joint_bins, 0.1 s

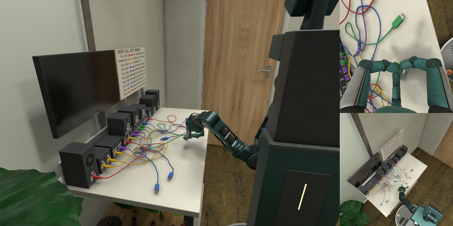R joints -90 8 127 -50 -81 -145, 221 401 50, 41 31 -86, -68 -52 -51, 11, tips 0 -4 132, 15 9 136, -17 10 136. Torso joints 547. Base. Camera -712 284 535, 91 22 -35, 23 -97 -1

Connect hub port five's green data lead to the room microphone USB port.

128 127 129 128 128 128 0 128 129 127 127 127 128 128 128 128 128 128 128 128
